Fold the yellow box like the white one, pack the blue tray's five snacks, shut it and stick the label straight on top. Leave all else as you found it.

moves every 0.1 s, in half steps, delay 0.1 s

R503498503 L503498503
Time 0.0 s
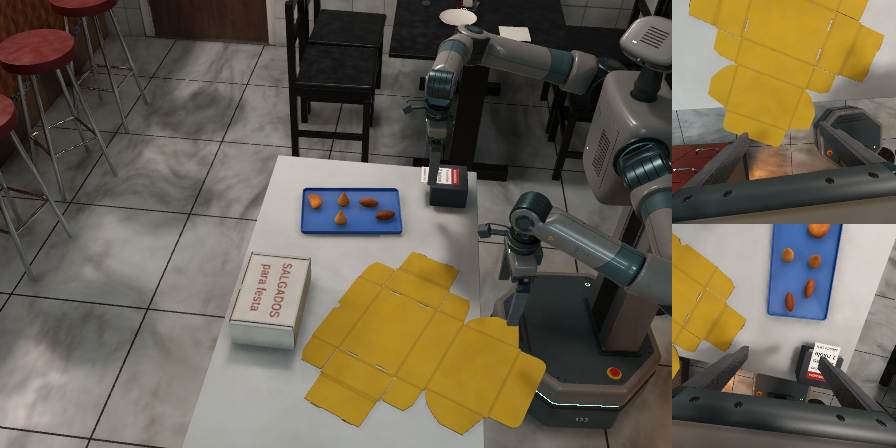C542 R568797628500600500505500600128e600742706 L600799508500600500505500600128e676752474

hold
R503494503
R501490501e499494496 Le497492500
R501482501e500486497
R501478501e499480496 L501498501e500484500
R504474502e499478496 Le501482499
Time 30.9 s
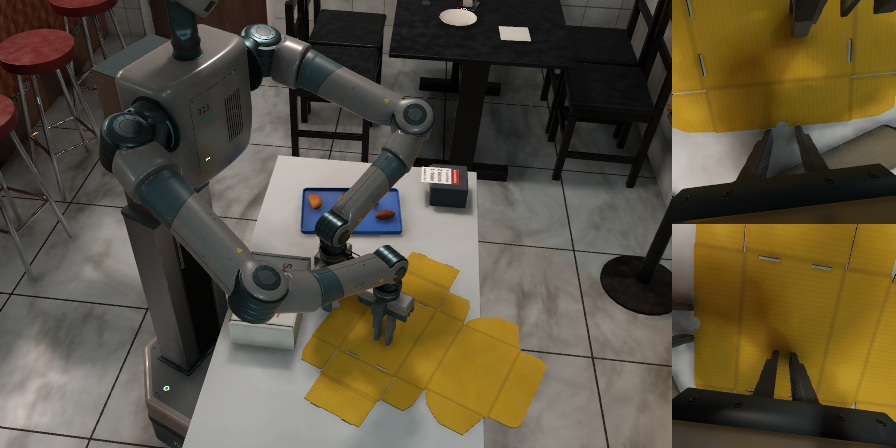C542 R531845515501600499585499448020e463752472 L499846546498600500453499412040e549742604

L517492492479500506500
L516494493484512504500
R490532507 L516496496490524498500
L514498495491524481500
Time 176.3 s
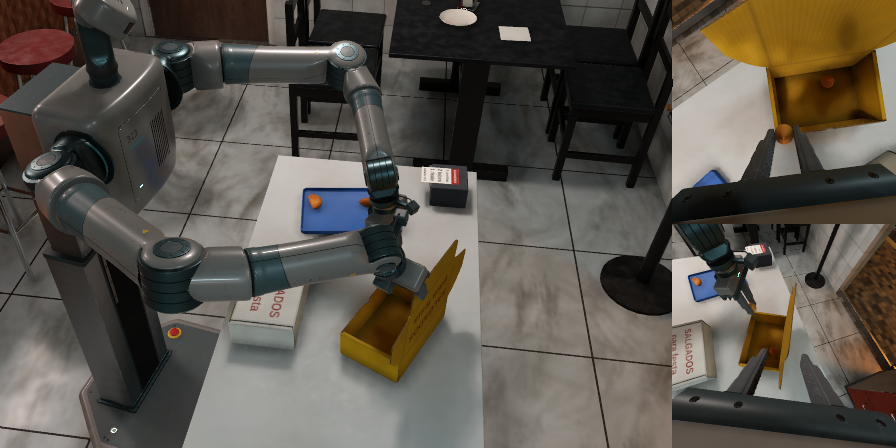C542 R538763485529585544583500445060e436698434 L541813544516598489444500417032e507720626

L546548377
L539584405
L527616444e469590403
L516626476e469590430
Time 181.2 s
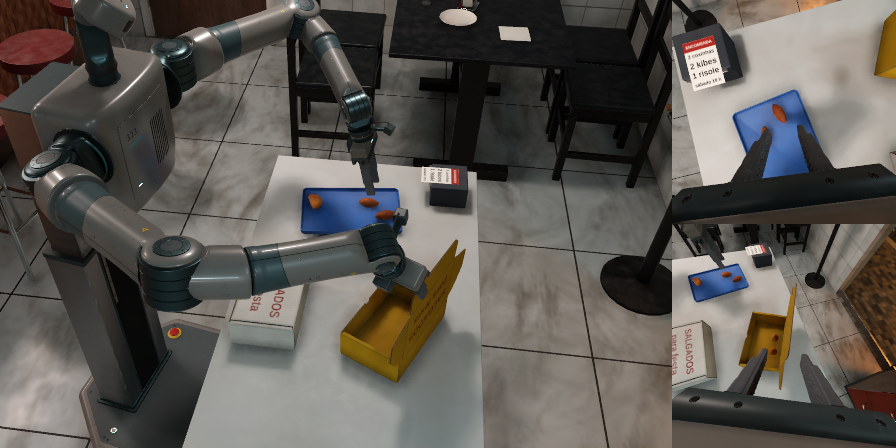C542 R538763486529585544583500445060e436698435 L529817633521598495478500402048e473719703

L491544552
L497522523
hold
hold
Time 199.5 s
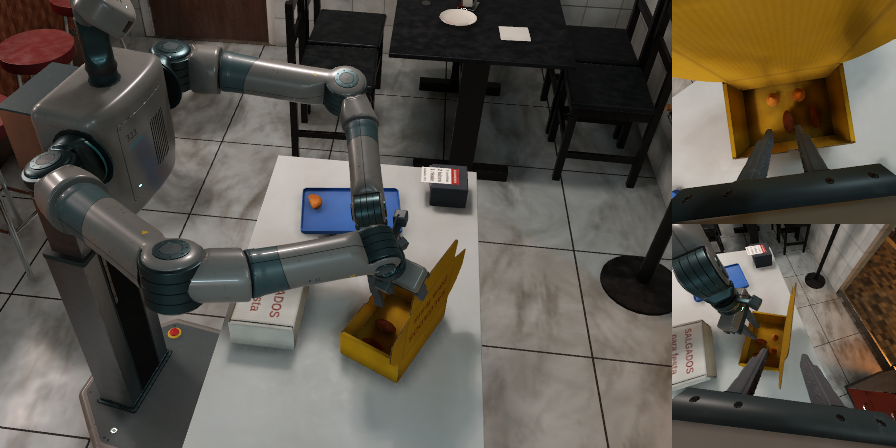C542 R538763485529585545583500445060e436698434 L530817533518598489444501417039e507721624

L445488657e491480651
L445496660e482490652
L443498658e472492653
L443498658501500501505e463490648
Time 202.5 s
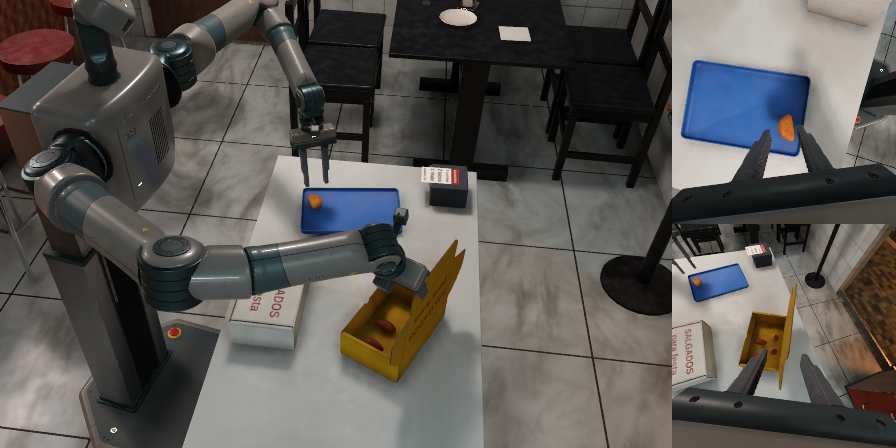C542 R538763486529585544583500445060e436699435 L488825646506598480404500471047e444719723

hold
L497518500
L497540500
L497566500
L499576499e539526477
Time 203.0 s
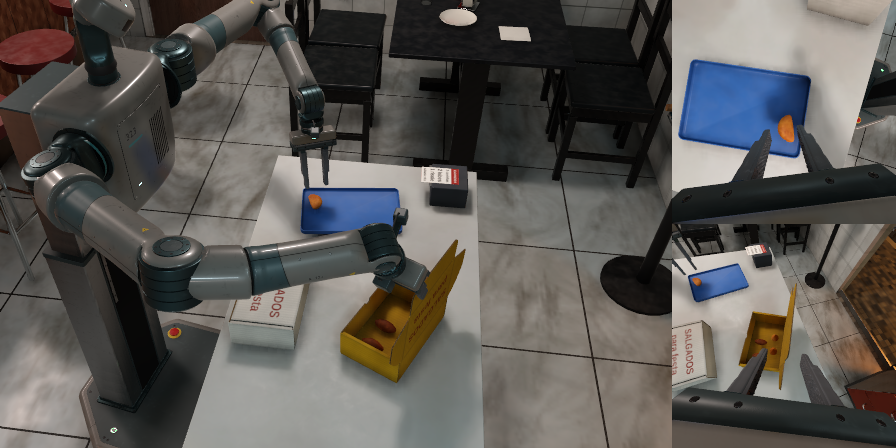C542 R538763486529585544583500445060e436699435 L488828646506598480404500471047e445720723

L499572499e536526480
L497558500
L497540500
L497526500
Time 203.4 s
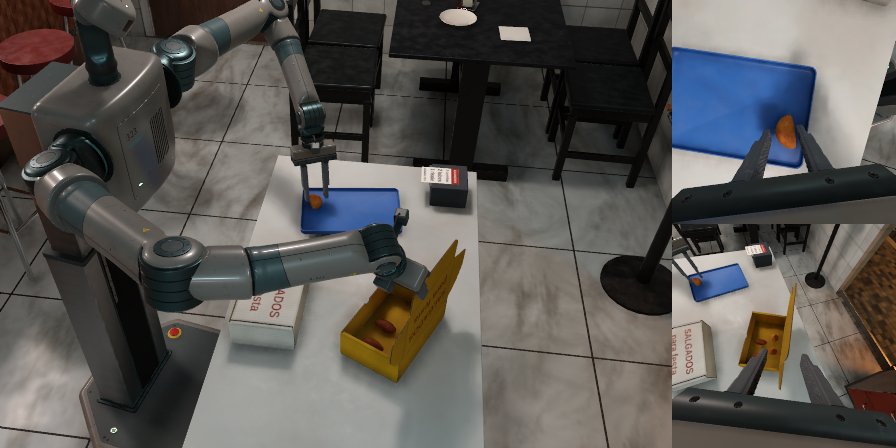C542 R539763486529585544583500445060e436698435 L488841646505598480404499471047e452724719

hold
L499504499
hold
L499498499501500499494
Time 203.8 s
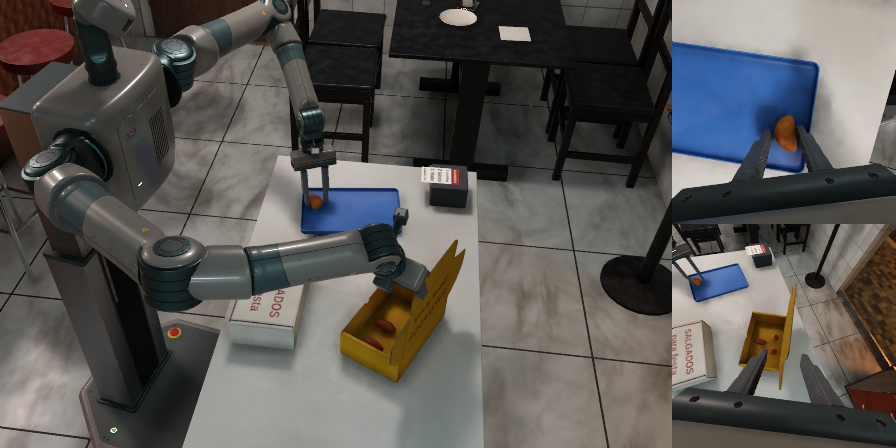C542 R538763486529585544583500445060e436698435 L488844646506598480404500471047e453725718

hold
hold
hold
hold
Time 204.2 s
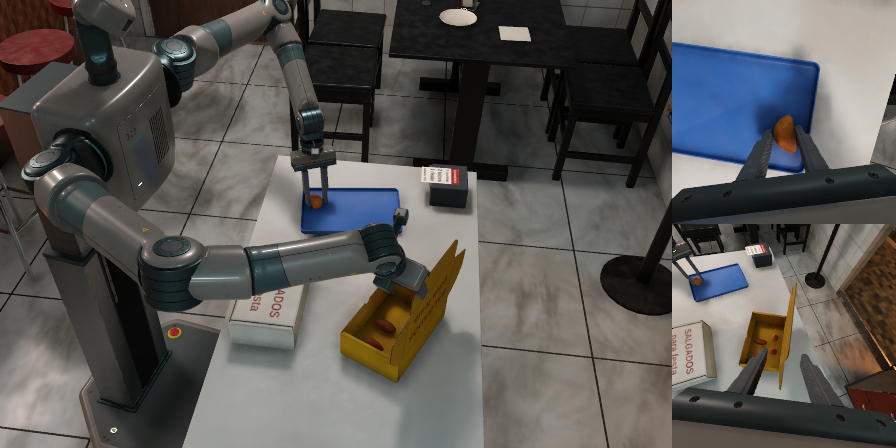C542 R538763486529585544583500445060e436698435 L488844646506598480404500471041e453725718

hold
L497498500500500500497
L497498500500500500496
L497498500500500500497
hold
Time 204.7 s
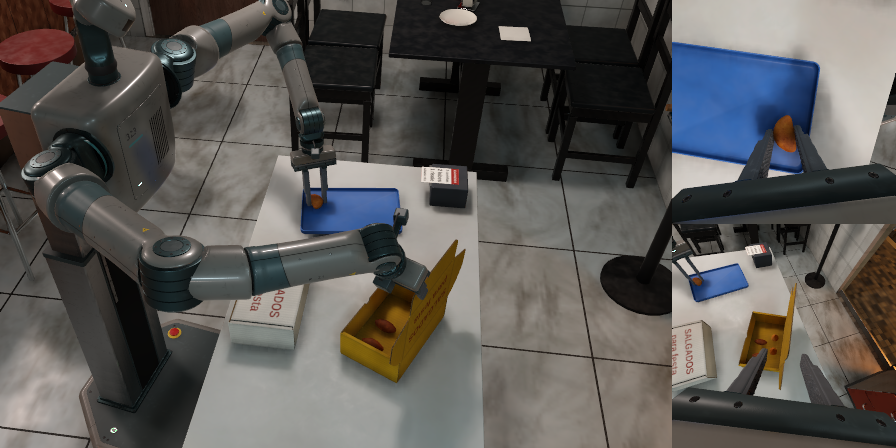C542 R538763486529585544583500445060e436698435 L488844646506598480404500471037e453725718

L499480499
L499446499500500500497
L499404496500500500496
L499368493499500499508
L505364479500490500500
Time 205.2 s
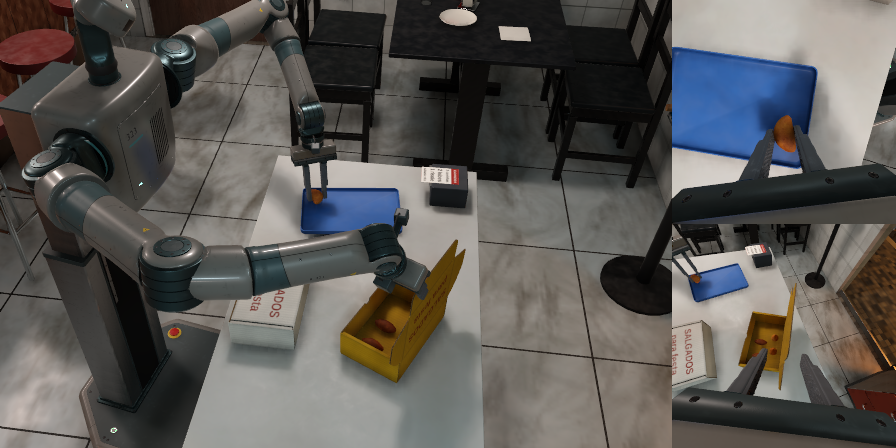C542 R539763486529585544583500445060e436698435 L488834646506598480404500471035e446721722

L517380457500470500500
L530414430500446500500
L539448411500428500500
L548472397500420500500
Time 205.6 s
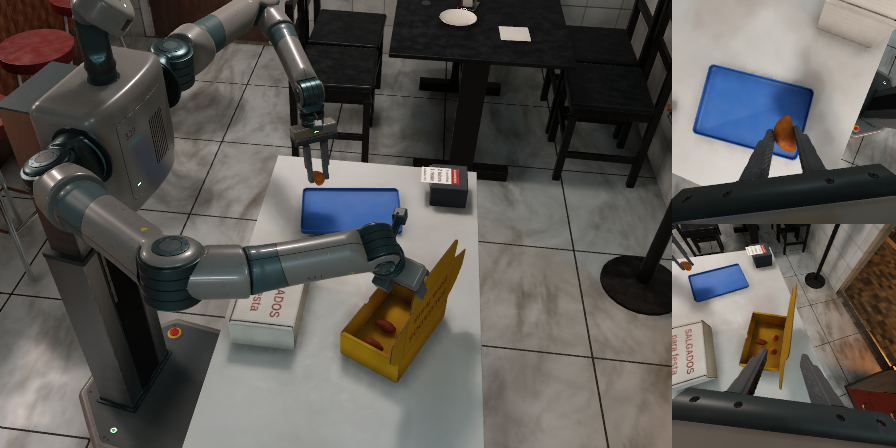C542 R538763486529585544583500445060e436699435 L490816640509598481410500457036e446719722

L553484387500422500500
L556490376499434499500
L560492366499458499500
L565496359e625512373
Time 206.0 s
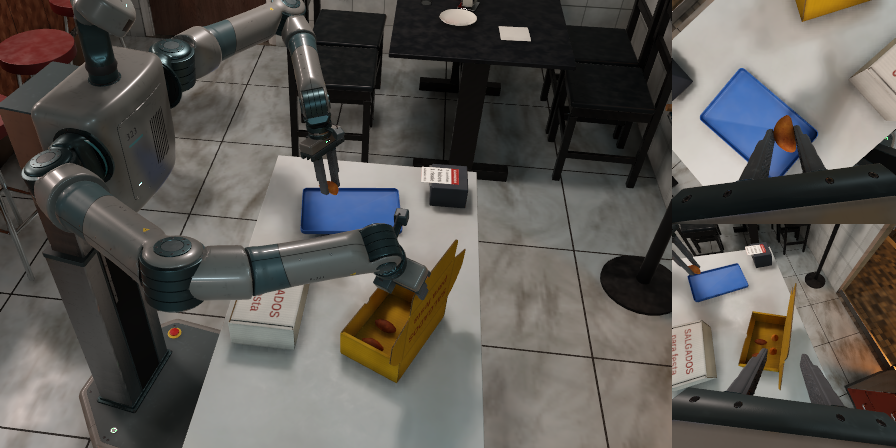C542 R539763486529585544583500445060e436698435 L501813619517598488440500420036e473722704

L566498358e614510365
L569498355e602508363
L571498356e589508361
L571498356e578508358
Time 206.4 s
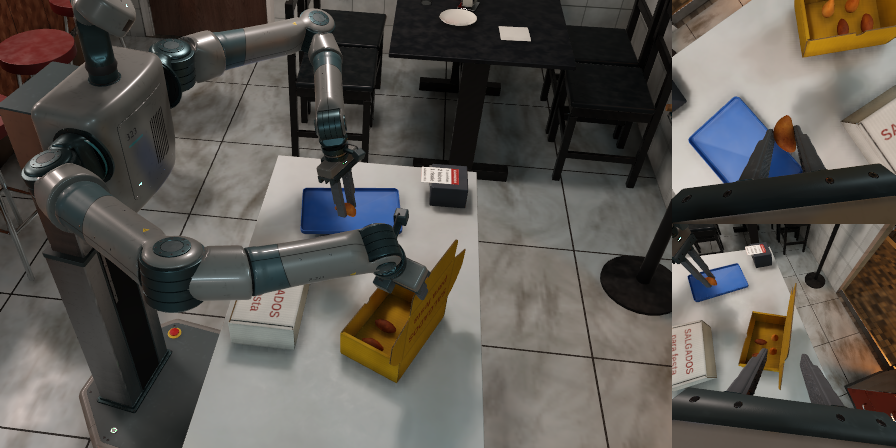C542 R538763486529585544583500445060e436698434 L511813598517598489444500417036e488724686

L569498358e566508358
L568498356e557510353
L568498356e547508354
L569500358
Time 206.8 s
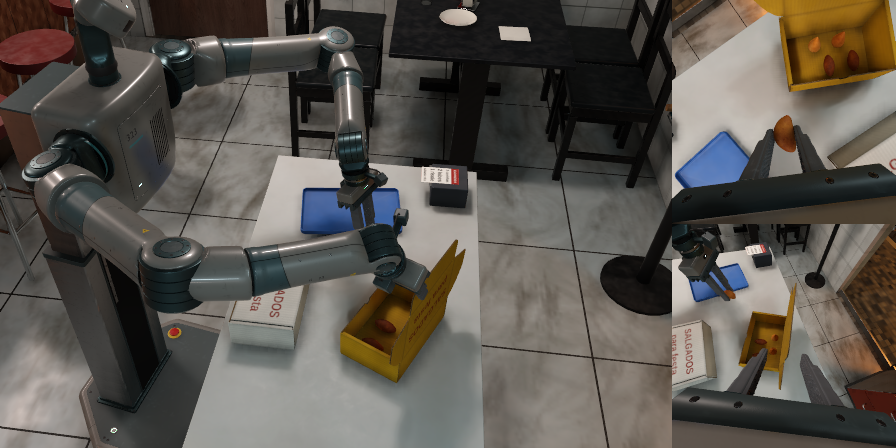C542 R538763485529585544583500445060e436698434 L525813570517598489444500417036e502725656

L571502359
L566518366
L557554386
L542592416
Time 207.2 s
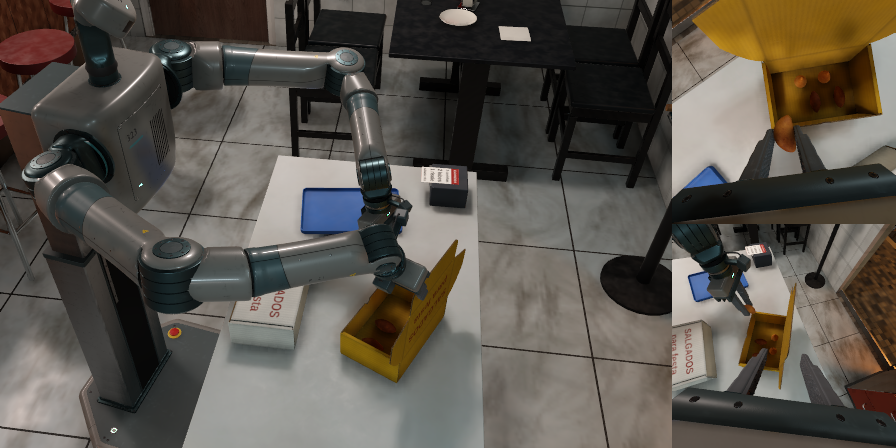C542 R538763485529585544583500445060e436698434 L537815545516598489444500417036e506729631

L524622455e487580422
L510626485e483576453
L501608501e484564471
L500578506e486550483
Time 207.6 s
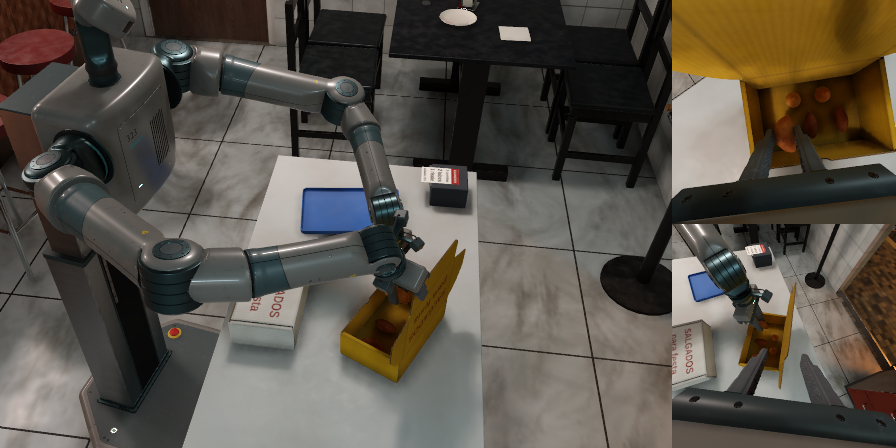C542 R538763485529585544583500445060e435698434 L542834536517598489444500417036e503741620

L498550504e489534486
L498530504
L498514504
hold
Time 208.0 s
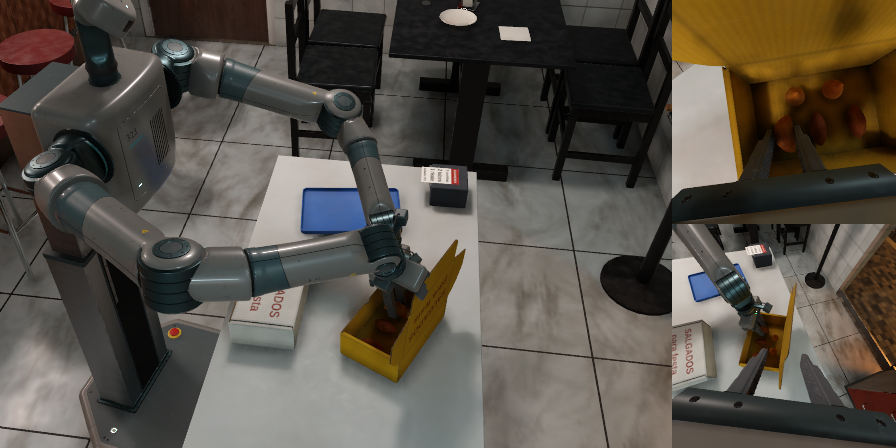C542 R538763485529585544583500445060e435698434 L542843537518598488444500417036e502745619

L497500503
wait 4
L497498503
L498498504
hold
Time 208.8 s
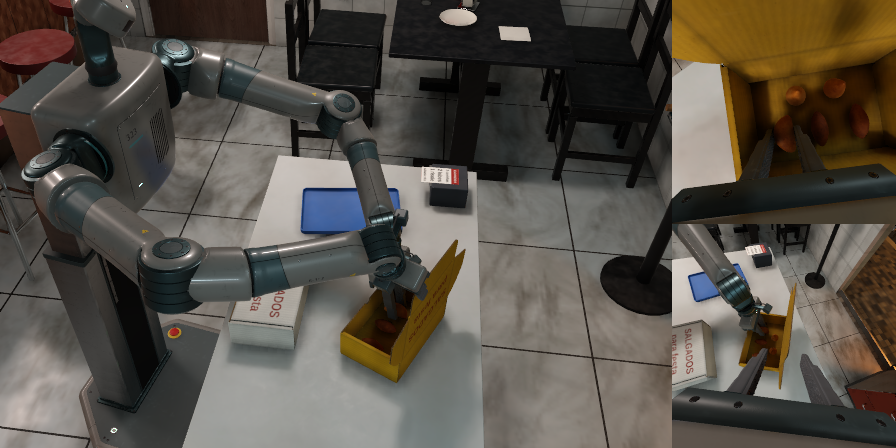C542 R538763485529585544583500445060e436698434 L542844537518598488444500417036e502745619

hold
hold
L499498501500500500512
hold
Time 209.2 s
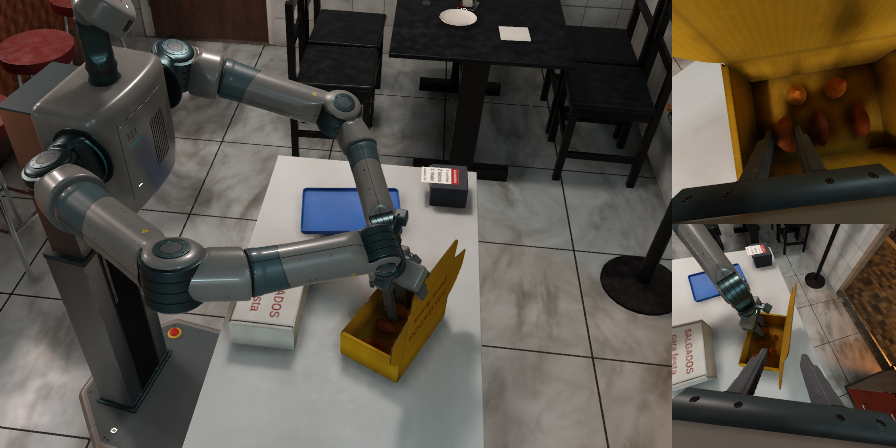C542 R538763485529585544583500445060e436698434 L542844537518598488444500417037e502745619

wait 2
L497496503
L497476503
L497448503
L499414501
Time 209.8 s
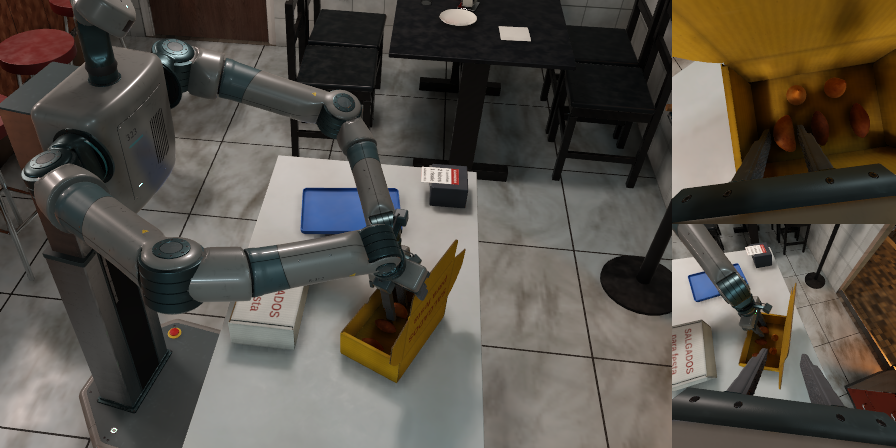C542 R538763485529585544583500445060e436698434 L542842537518598488444500417048e503743620

L499394501e515442513
L504386513501498504500e515432519
L509390530504500507475
L521420563508500514500
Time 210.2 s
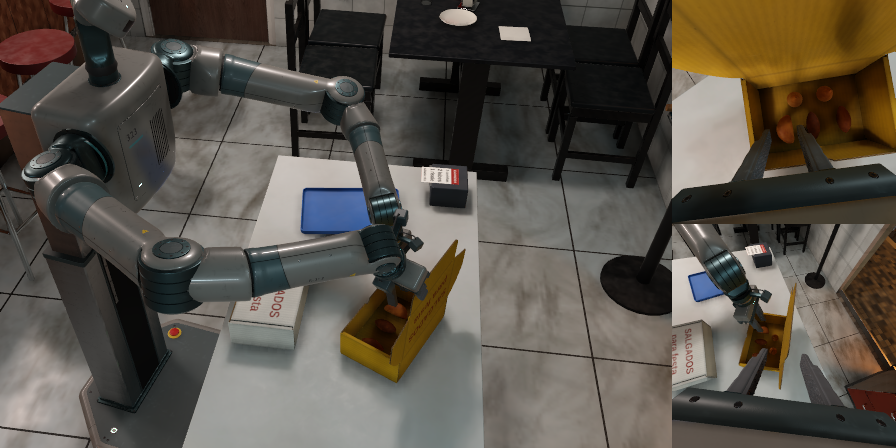C542 R538763485529585544583500445060e435698434 L542827538517598488444500417048e505735623

L531454589514500520494
L530498587518500525500
L522524567516498523500
L509530536511500517500
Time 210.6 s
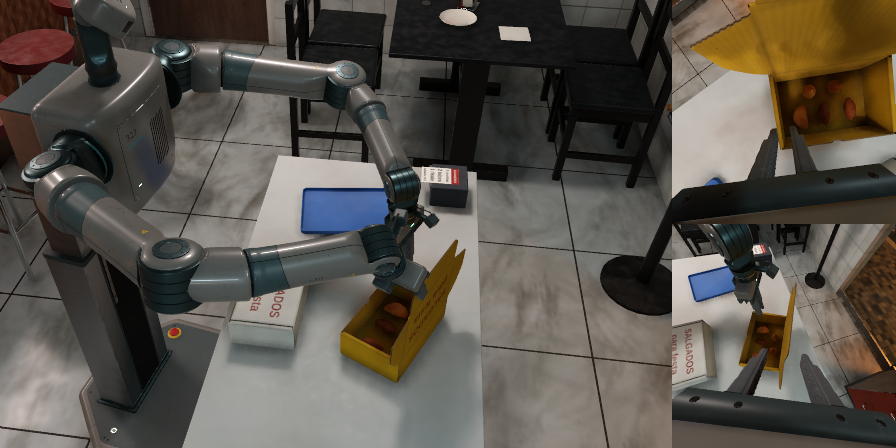C542 R538763485529585544583500445060e435698434 L547817550507600495444500417022e506729628

L502518517
hold
hold
hold
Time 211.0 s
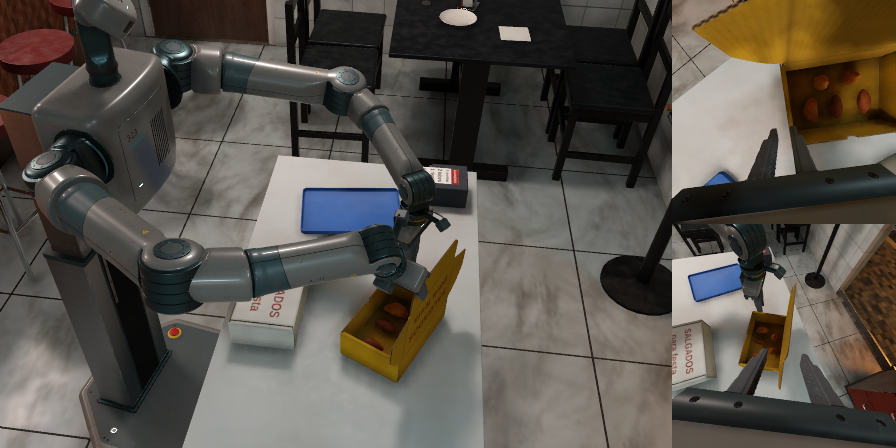C542 R538763485529585544583500445060e435698434 L548822554499600499444499417022e505732626

hold
hold
B501501499
R494498503 L494498503 B501502498
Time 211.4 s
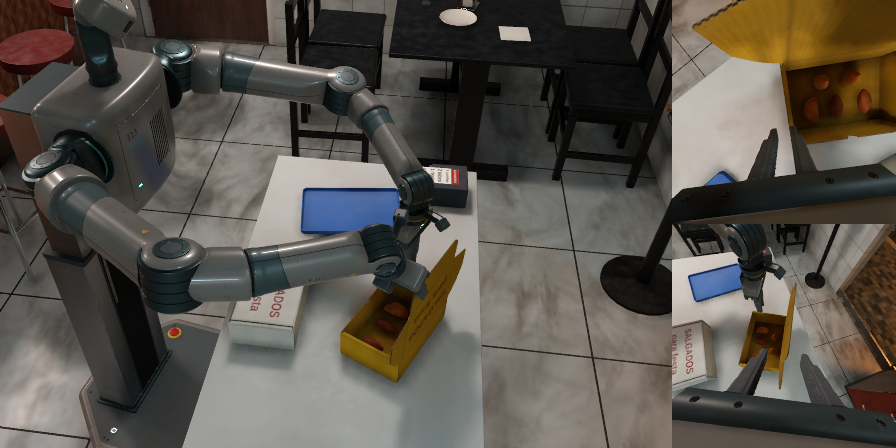C542 R538763485529585544583500445060e435698434 L548822554500600500444500417022e505732626

R496498504500498500500 L493498504500498500500 B502504497
R494498505 L491498505 B502505497
R494496505 L489498505 B503506496
R493498507500498500500 L487498507500498500500 B503506495
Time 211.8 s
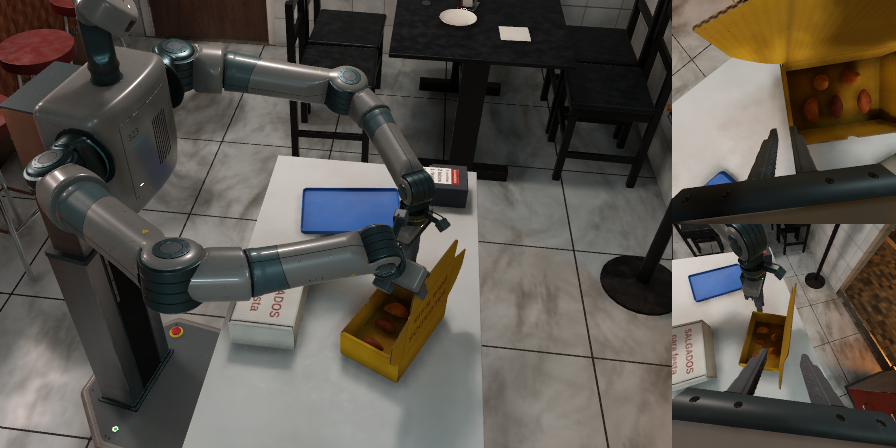C542 R538763485529585544583500445060e435698435 L548822554500600500444500417022e507732626

R491498505 L484498507500496500500 B504507494
R491498505500496500500 L484498507 B505508493
R491498505500496500500 L483498508500496500500 B505510492
R490498507500496500500 L483498508500496500500 B506510491
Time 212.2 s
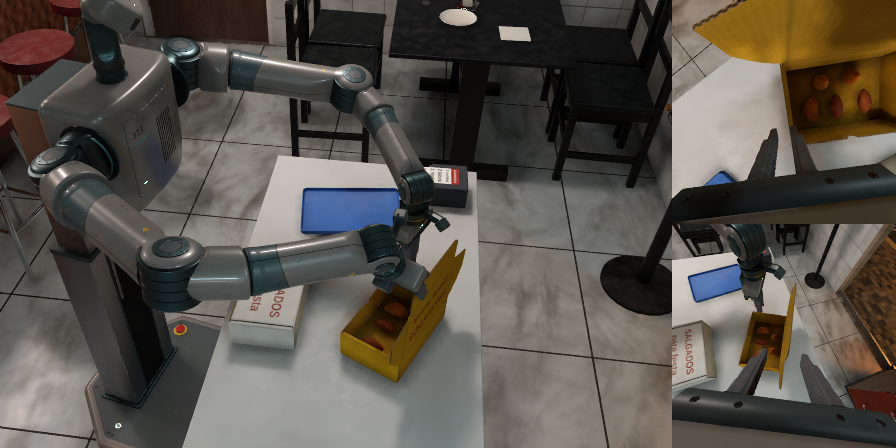C542 R538763485529585544583500445060e435699436 L548821554500600500444500417022e511732629

R490498510500496500500 L480498511500496500500 B506511491
R487498510500496500500 L479498509500496500500e500498506 B507512491
R488498508500494500500 L476498509500496500500e501494507 B506513490
R487498510 L477498511500494500500 B507513489
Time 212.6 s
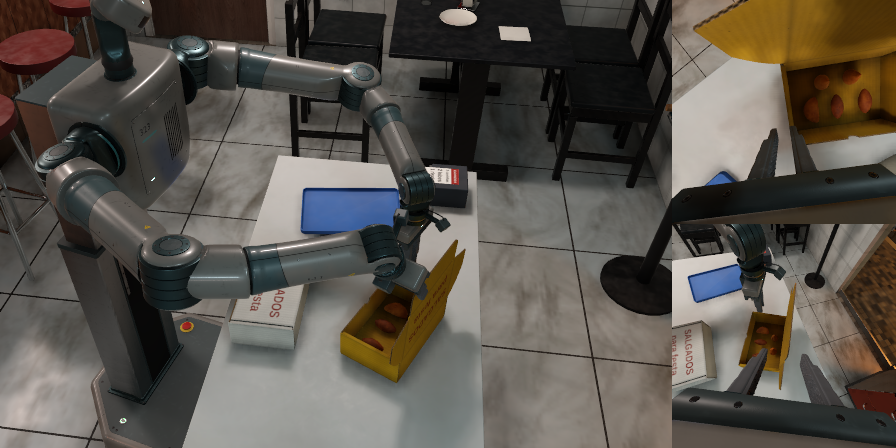C542 R538763486529585544583500444060e435699437 L549822555500600500444500417022e515731631

R487498510500494500500 L474498511500494500500 B507513489
R486496508500494500500 L474498511500494500500 B508514489
R487498510500494500500 L473498509500494500500 B508515488
R487498510500494500500e503498503 L473498512500494500500 B508515488
